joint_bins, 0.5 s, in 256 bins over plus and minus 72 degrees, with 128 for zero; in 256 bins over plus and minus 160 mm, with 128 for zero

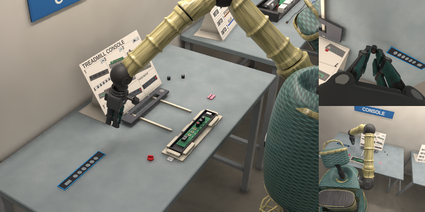R joints 137 0 32 93 -41 -44 54, 801 51 121, 21 -2 -98, 4 100 -1, 16. Torso joints 567. Base. Camera 136 1309 1171, 29 -77 -57, -94 -35 0

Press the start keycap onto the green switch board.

135 155 137 161 107 135 78 0 128 128 128 128
